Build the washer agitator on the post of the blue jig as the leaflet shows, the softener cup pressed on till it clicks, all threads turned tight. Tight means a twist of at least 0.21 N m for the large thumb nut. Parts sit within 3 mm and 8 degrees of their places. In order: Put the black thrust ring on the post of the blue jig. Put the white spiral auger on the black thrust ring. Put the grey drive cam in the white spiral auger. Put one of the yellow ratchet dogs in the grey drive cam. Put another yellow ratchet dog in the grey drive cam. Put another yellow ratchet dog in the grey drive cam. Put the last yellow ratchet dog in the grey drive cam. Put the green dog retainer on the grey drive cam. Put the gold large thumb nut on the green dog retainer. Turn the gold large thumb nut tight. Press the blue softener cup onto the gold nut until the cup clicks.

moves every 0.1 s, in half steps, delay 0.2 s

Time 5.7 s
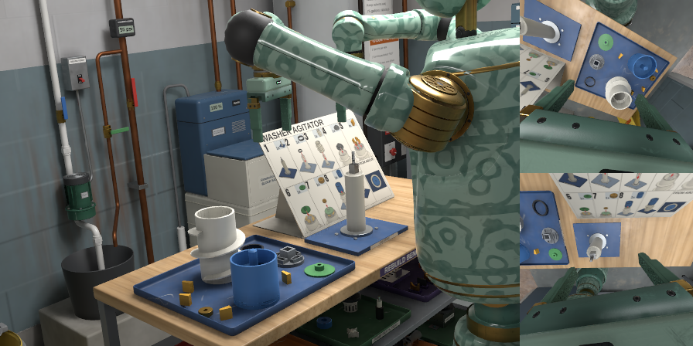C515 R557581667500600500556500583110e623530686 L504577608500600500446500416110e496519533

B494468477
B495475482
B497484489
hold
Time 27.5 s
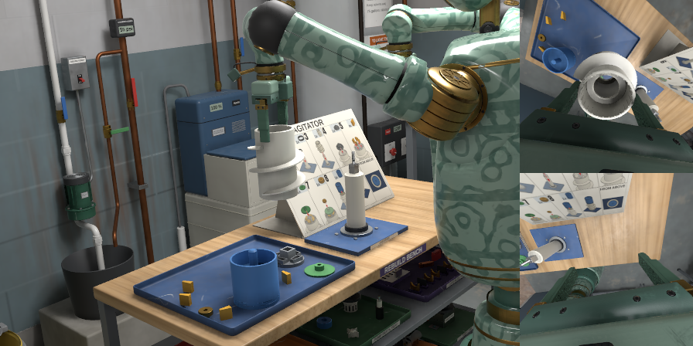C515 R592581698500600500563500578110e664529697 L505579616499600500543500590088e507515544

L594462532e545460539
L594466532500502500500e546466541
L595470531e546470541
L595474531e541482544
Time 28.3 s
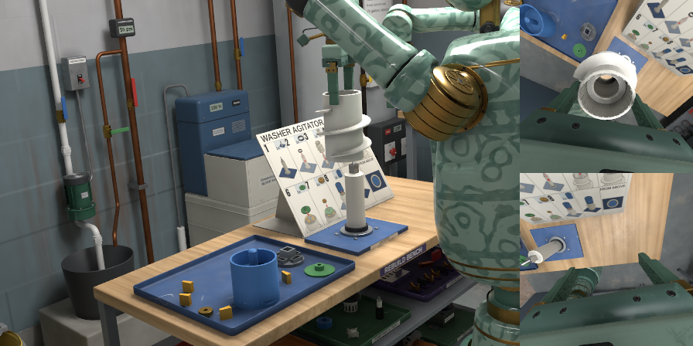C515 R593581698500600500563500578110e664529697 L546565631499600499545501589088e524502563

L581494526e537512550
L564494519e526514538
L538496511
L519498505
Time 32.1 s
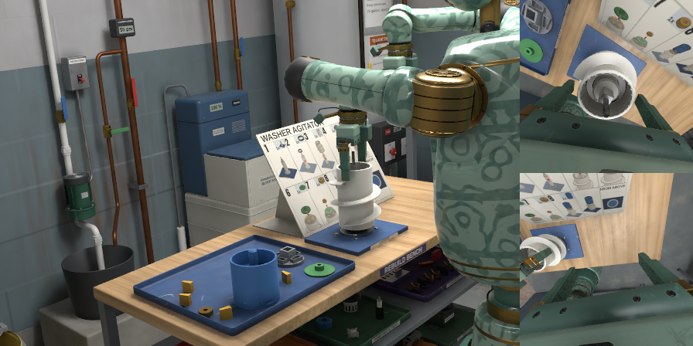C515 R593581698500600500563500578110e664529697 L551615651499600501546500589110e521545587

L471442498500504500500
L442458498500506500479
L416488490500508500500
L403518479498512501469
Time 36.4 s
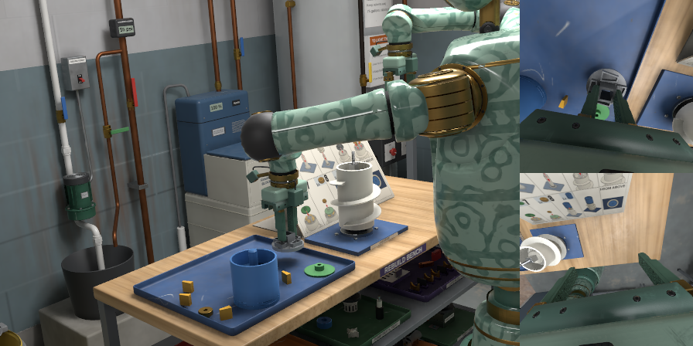C515 R593581698500600500563500578110e664529697 L506639616499600501571500571026e498564547

L539408517
L546414520e510434526
L553418525e516436537
L562426529
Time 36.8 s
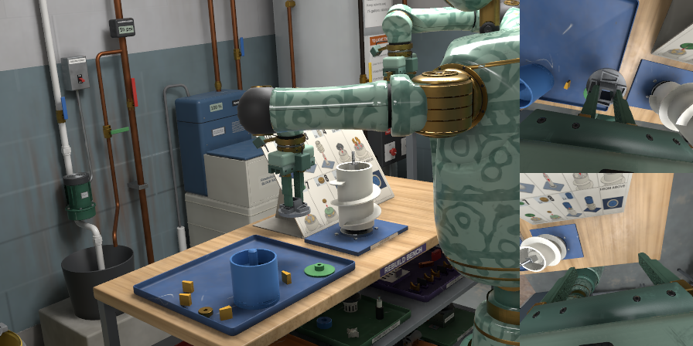C515 R593581698500600500563500578110e664529697 L512619619499600500570500571026e498552549

L569432533
L572440535
L579450538
L584462540
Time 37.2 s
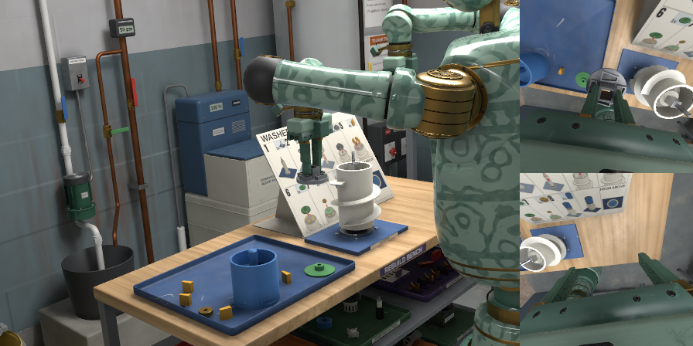C515 R592581698500600500563500578110e664529697 L525603626499600500570501571026e502539558

L587470541
L587478541500498500500
L584484540
L571490533502500499500
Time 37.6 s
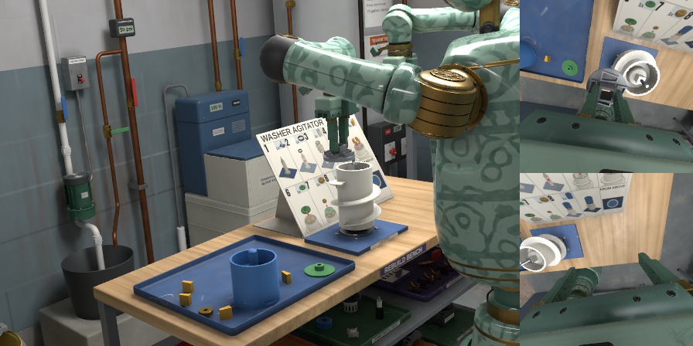C515 R593581698500600500563500578110e664529697 L543594635499600500570501571026e511531571

L549496523
L525498511
hold
hold
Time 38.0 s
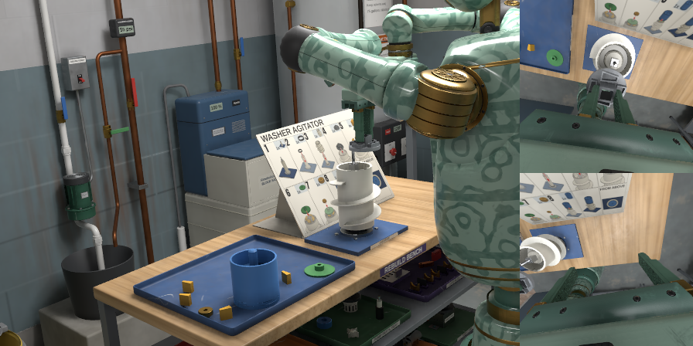C515 R593581698500600500563500578110e664529697 L558592643499600500570501572026e521529582

hold
hold
hold
hold
L483502519
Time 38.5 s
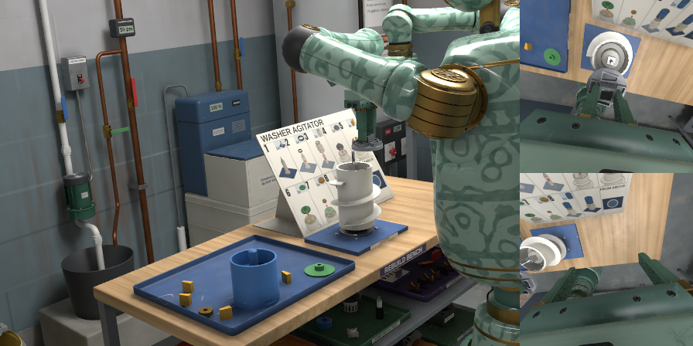C515 R593581698500600500563500578110e664529697 L559592643499600500570500572026e521529582

L465506536500502500500
L463508537
L471508530
L485520515
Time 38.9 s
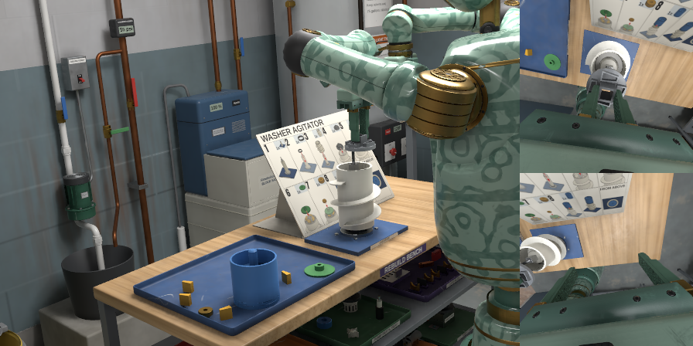C515 R593581698500600500563500578110e664529697 L554593648499600500570501571026e521531584

L497534504e500514504
L500538500e501514506
L500532500e497518502
L502524499
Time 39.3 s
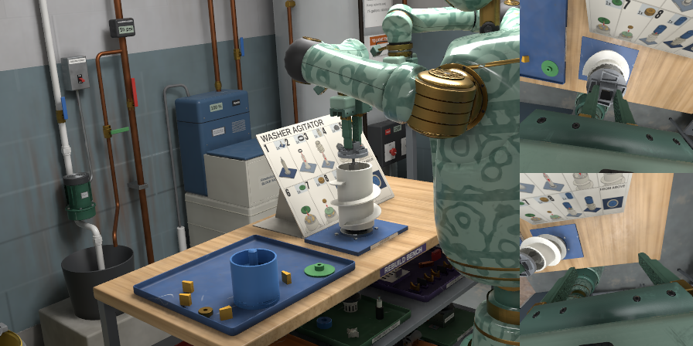C515 R593581698500600500563500578110e665529697 L551599651499600500570501571026e522535586

L500514500
L500508500
L501508497
hold
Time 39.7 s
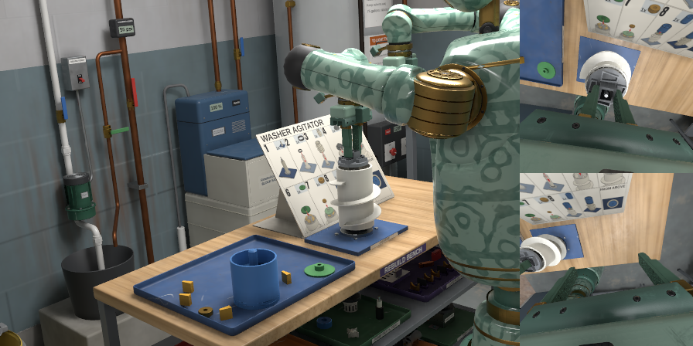C515 R592581698500600500563500578110e664529697 L551603651499600500570501571026e522539586

hold
hold
hold
L500510500
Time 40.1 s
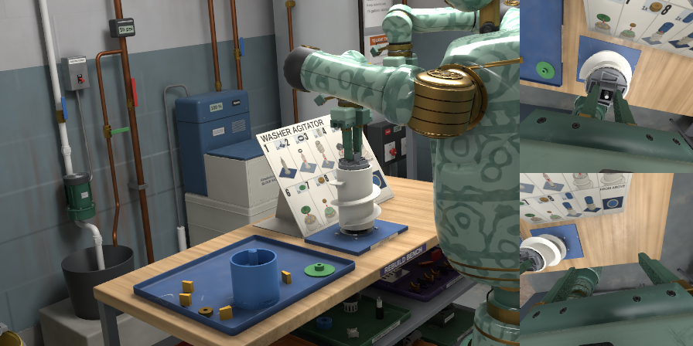C515 R593581698500600500563500578110e664529697 L551605651499600500570500571026e521539586

L500522500
L500524500
L500520500
hold
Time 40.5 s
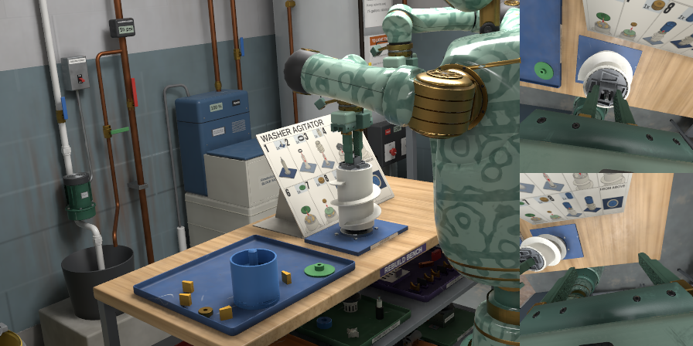C515 R593581698500600500563500578110e664529697 L551608651499600500570501571026e521541586

L500502500500500500514
hold
hold
hold
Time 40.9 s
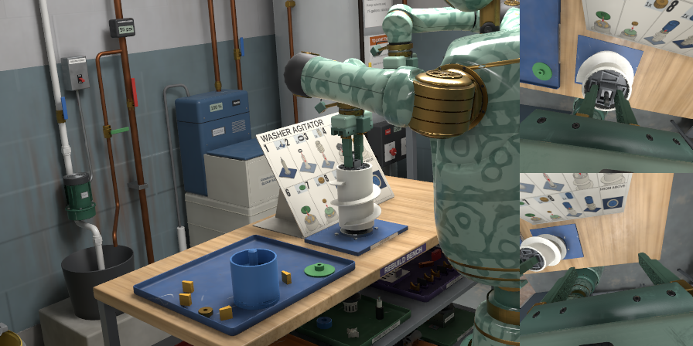C515 R593581698500600500563500578110e664529697 L551610651499600500570501571040e521543587

hold
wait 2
L499478498
L498454497
L493434488500502500500
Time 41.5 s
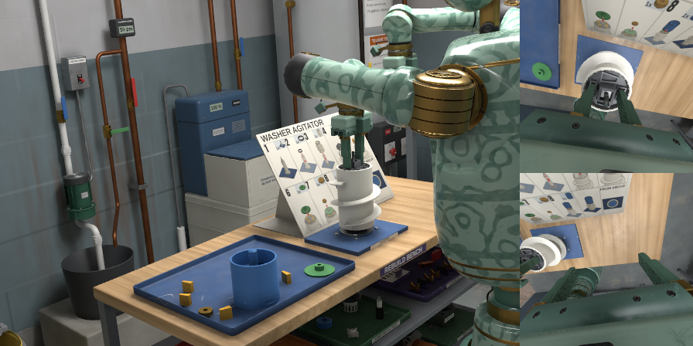C515 R593581698500600500563500578110e664529697 L551609651499600500570501571040e521543587

L485422477500504500500
L467426457500506500500
L450436436498508501500
L440454421498506501500
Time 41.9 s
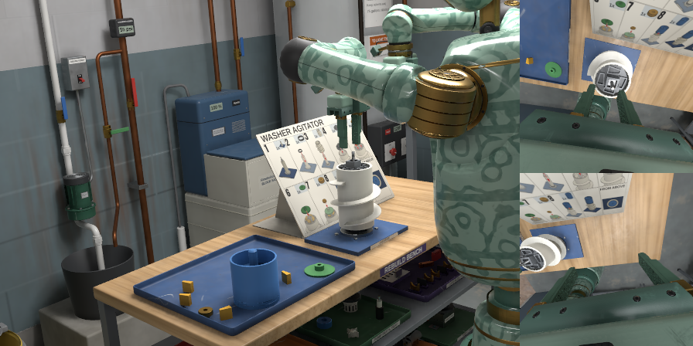C515 R593581698500600500563500578110e664529697 L548594648499600501572500569040e520535583

L434470415500506500500e447476410
L431484413497506499500e451488408
L431494413497506499500
L430502411498506501500
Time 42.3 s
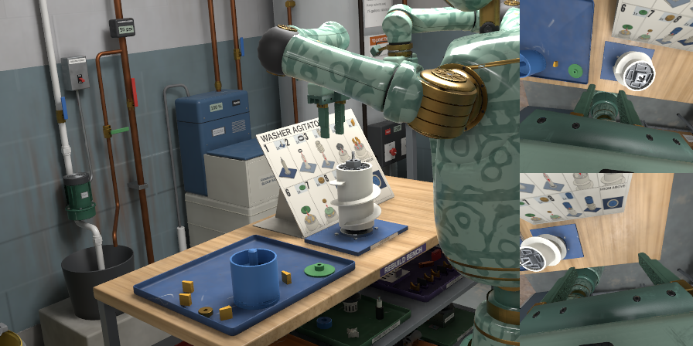C515 R592581698500600500563500578110e665529697 L535585631499600501575500566040e509528566

L430508411498506501500
L431514410497508499500
L432518412497508499500
L431524413498506501500
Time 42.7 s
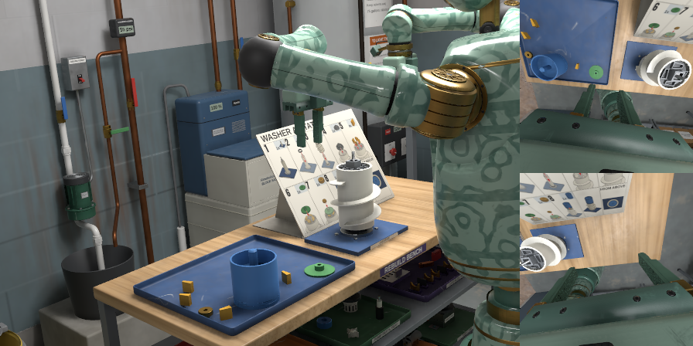C515 R593581698500600500563500578110e665529697 L520586611499600501578500562040e500530545

L433530414498506501500
L433534414498506501500
L434538415498506501500
L435542417498506501500
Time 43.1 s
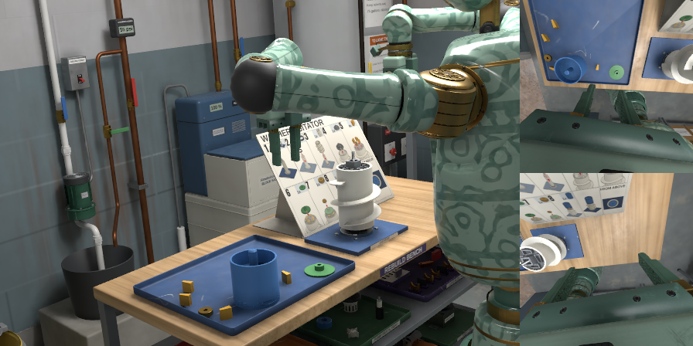C515 R593581698500600500563500578110e665529697 L506592592499600501581500558040e497538523

L437546421498506501500
L440550421498506501500e521530427
L442556425500506500500e522528437
L444562428500506500500e523528443
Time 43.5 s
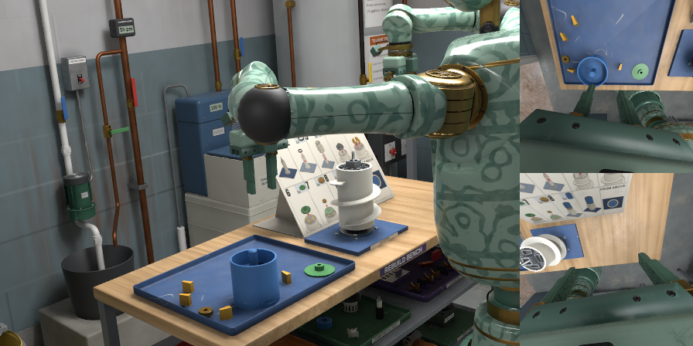C515 R593581698500600500563500578110e665529697 L492601574499600501584501554040e499547504

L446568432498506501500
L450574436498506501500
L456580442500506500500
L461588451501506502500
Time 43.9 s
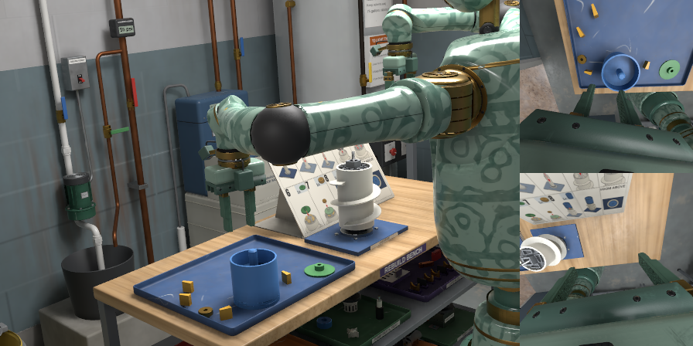C515 R593581698500600500563500578110e665529697 L481616559500600500587500550040e505553492

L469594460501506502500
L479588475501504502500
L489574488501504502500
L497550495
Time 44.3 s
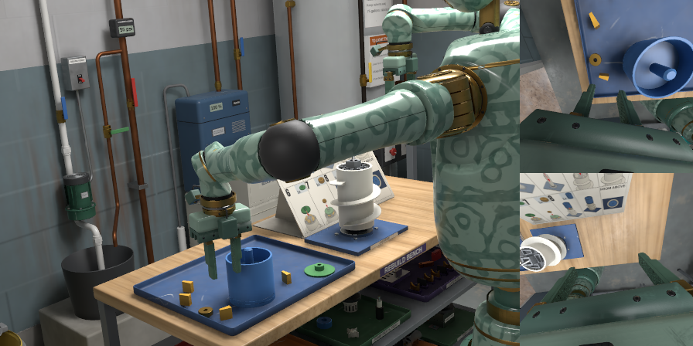C515 R592581698500600500563500578110e665529697 L473636548500600500589500546040e507559488

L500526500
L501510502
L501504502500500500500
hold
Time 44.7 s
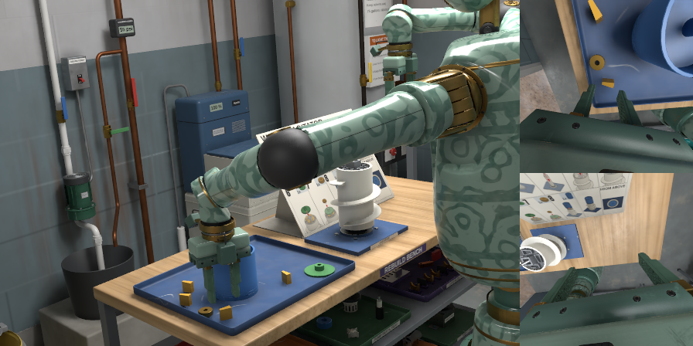C515 R593581698500600500563500578110e664529697 L472645547499600500590501544040e506562490

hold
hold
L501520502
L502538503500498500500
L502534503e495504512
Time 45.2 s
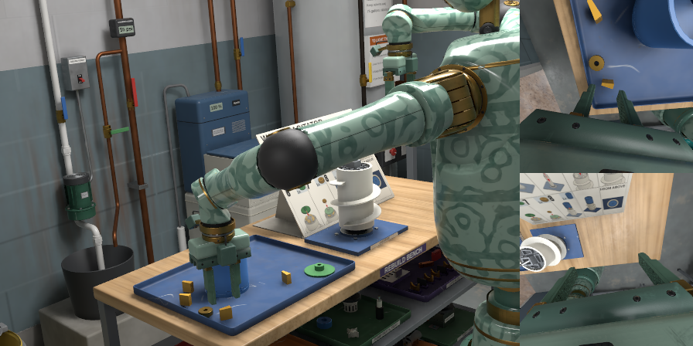C515 R593581698500600500563500578110e664529697 L472646547499600500590501544040e506563490

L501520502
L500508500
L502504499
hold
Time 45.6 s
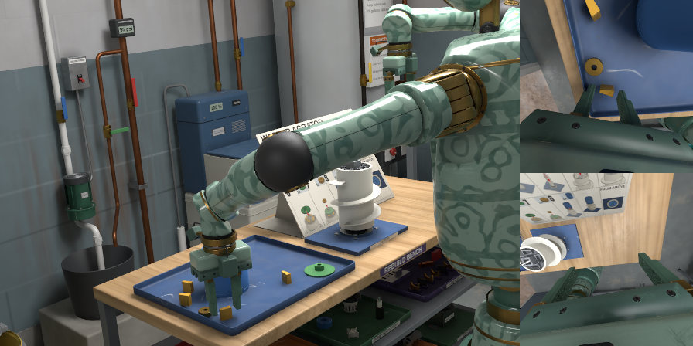C515 R592581698500600500563500578110e664529697 L472652548499600500589500545040e505564493

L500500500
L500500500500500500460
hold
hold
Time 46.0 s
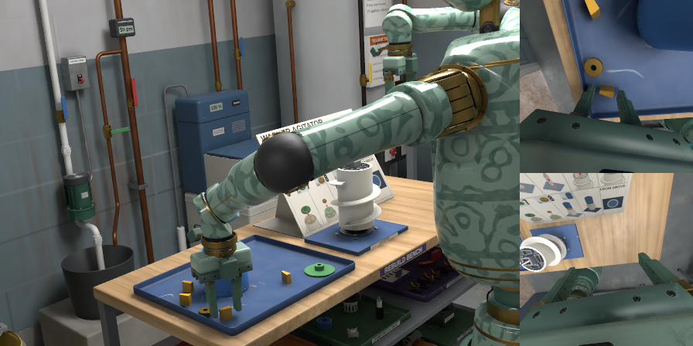C515 R592581698500600500563500578110e664529697 L472653548499600500589501545040e505564493

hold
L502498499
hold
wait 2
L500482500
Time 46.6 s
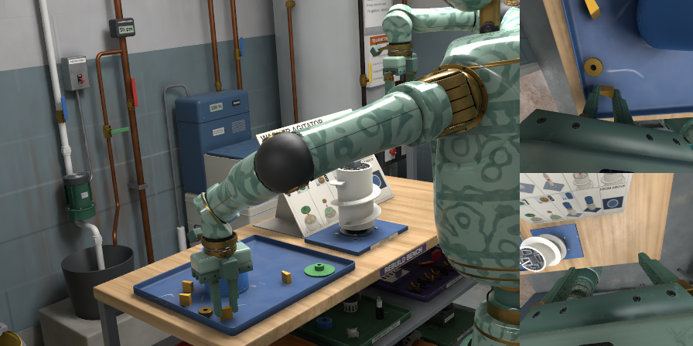C515 R593581698500600500563500578110e664529697 L472653548499600500589501545023e505564493

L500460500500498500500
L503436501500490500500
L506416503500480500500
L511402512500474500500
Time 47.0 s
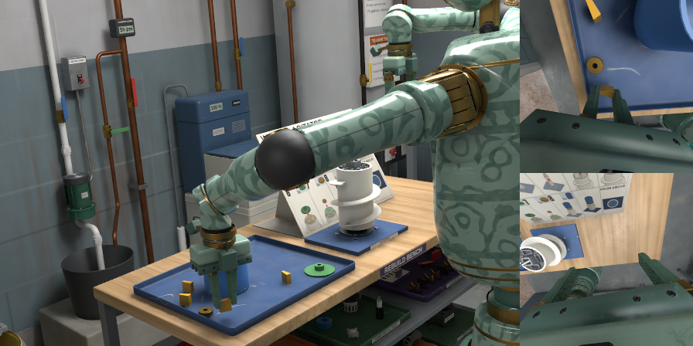C515 R592581698500600500563500578110e664529697 L472647548499600500589501547023e506563492

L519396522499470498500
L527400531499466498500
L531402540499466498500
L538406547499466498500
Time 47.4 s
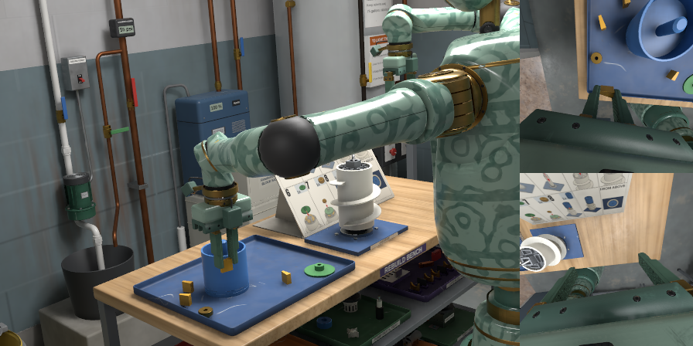C515 R593581698500600500563500578110e664529697 L475626551499600501577501564023e507557488

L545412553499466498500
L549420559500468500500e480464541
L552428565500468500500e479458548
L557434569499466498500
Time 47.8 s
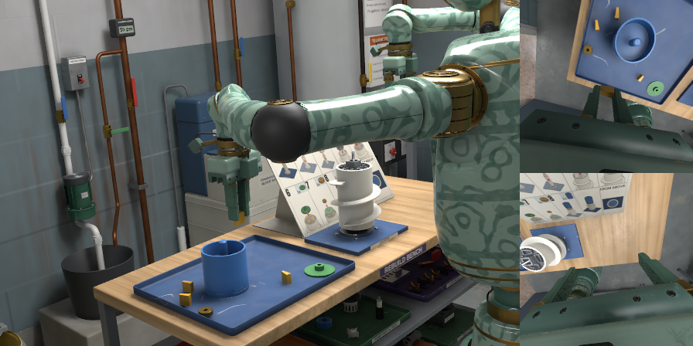C515 R593581698500600500563500578110e664529697 L483606562499600500558501581023e505552492

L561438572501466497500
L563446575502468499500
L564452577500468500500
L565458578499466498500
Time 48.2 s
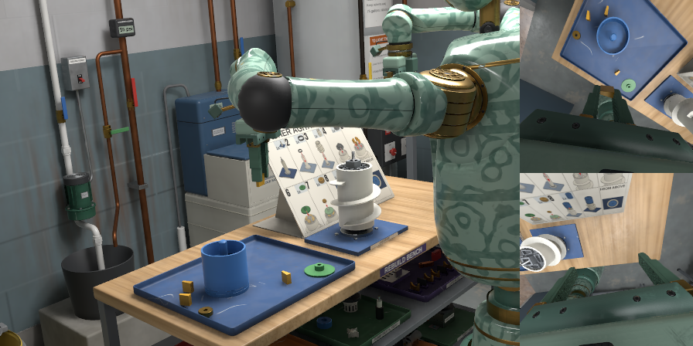C515 R593581698500600500563500578110e664529697 L495592578499600500536500593023e500543504

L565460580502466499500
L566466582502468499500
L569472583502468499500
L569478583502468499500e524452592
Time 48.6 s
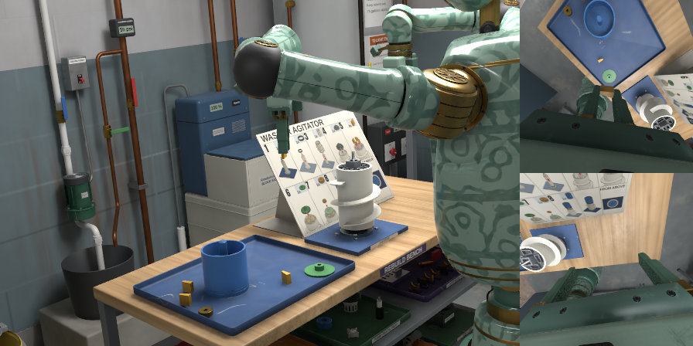C515 R592581698500600500563500578110e664529697 L509583596499600499511501599023e498532522

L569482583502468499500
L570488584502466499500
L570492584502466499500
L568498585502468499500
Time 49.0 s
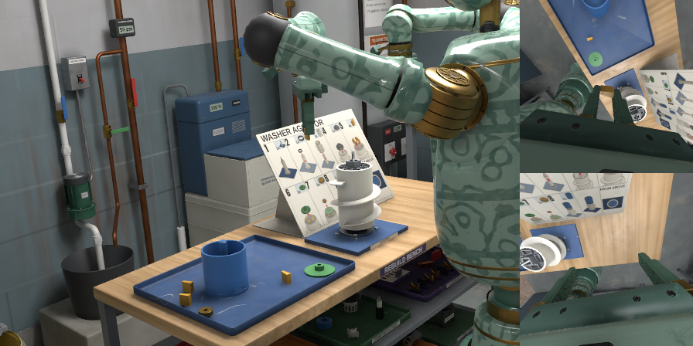C515 R593581698500600500563500578110e664529697 L524579614499600499486501599023e503521543

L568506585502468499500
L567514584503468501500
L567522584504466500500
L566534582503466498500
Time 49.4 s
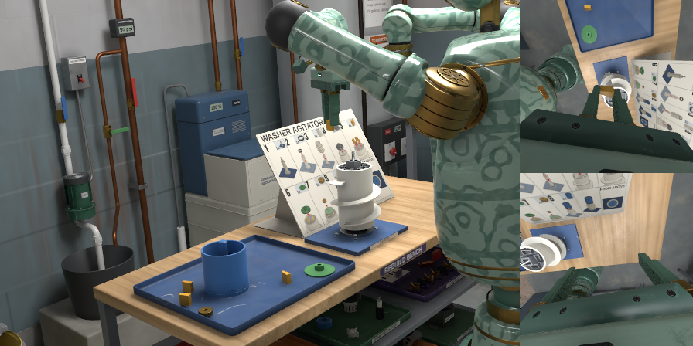C515 R593581698500600500563500578110e664529697 L538579633499600498462501592023e513517564

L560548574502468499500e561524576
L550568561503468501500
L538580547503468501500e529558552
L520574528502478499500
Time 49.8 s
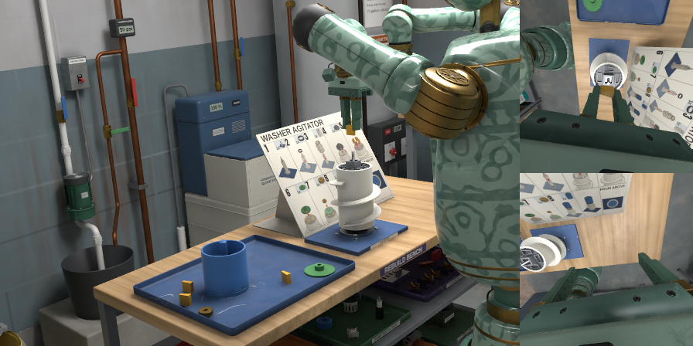C515 R593581698500600500563500578110e664529697 L552588651499600498440501580023e527520583

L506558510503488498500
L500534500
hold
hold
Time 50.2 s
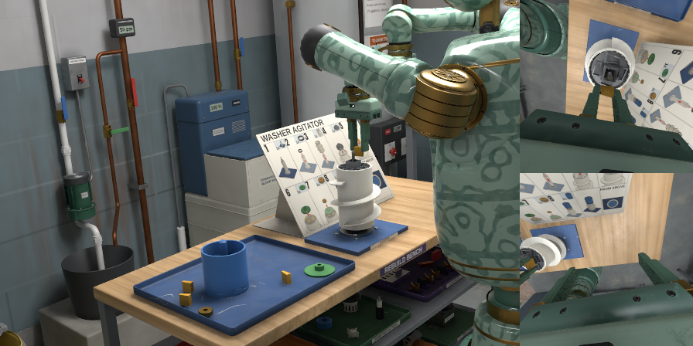C515 R592581698500600500563500578110e664529697 L556602656500600499429500570023e531530591

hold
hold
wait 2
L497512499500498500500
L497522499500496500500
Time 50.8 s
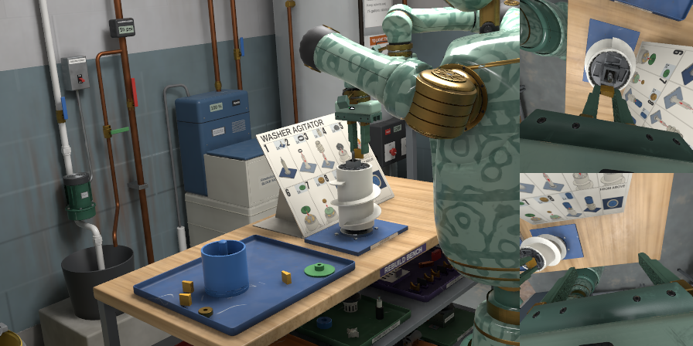C515 R593581698500600500563500578110e664529697 L555603656500600500429500570023e530531591

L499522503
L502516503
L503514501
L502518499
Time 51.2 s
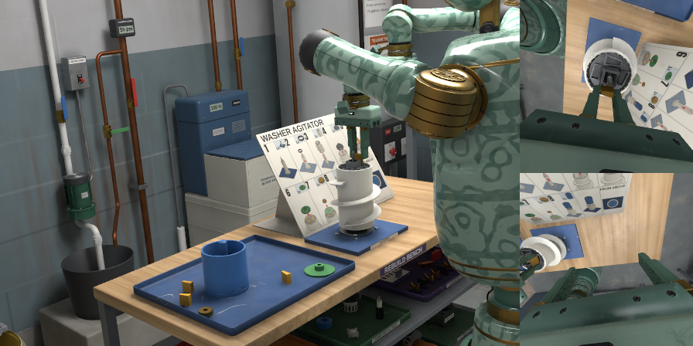C515 R592581698500600500563500578110e664529697 L555607656500600500428500569023e530533591

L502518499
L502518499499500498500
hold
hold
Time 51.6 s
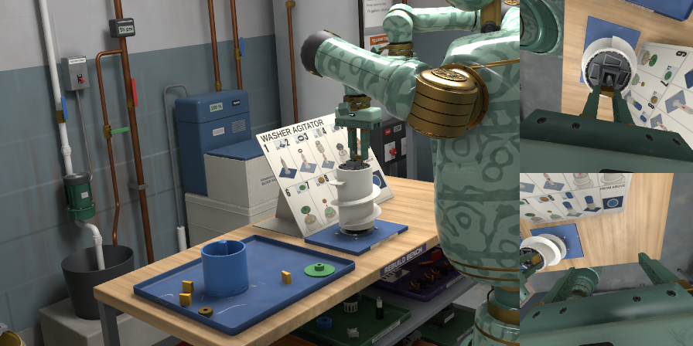C515 R593581698500600500563500578110e664529697 L555607656499600501428499569023e530533592

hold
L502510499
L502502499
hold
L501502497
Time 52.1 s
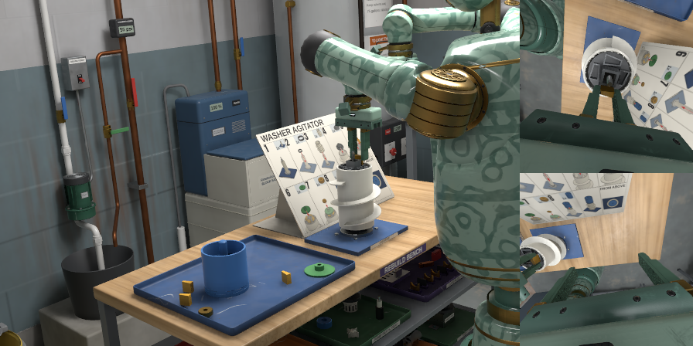C515 R593581698500600500563500578110e664529697 L555607656499600500427499569023e530533592

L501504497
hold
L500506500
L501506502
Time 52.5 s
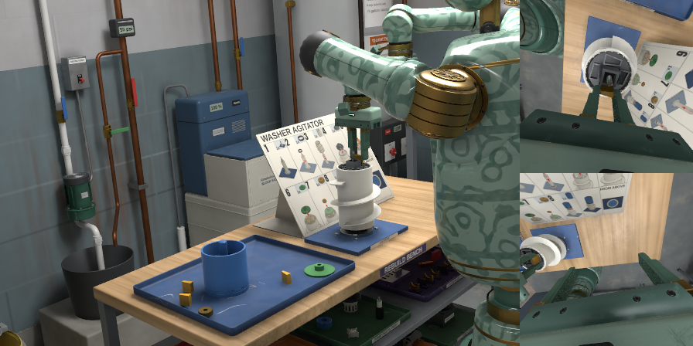C515 R593581698500600500563500578110e664529697 L555607656499600500428499569023e530533591

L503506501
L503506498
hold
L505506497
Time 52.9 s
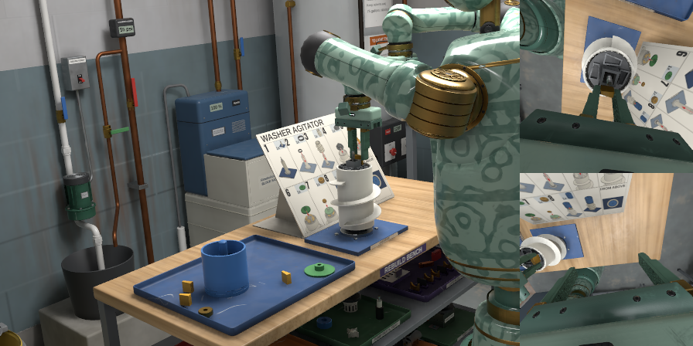C515 R593581698500600500563500578110e664529697 L555607656499600500427499569023e531533592

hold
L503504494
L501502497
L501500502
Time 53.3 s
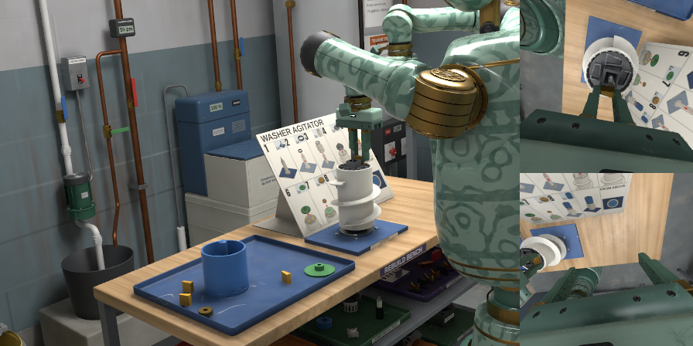C515 R593581698500600500563500578110e664529697 L556608656499600500428499569023e530533592

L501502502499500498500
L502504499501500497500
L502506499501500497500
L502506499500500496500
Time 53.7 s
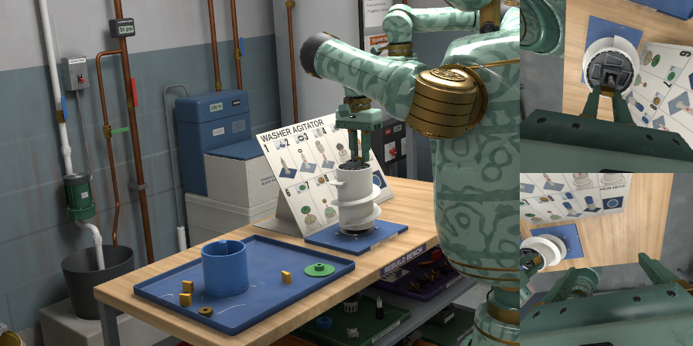C515 R593581698500600500563500578110e664529697 L556608656500600500428500569023e530534592

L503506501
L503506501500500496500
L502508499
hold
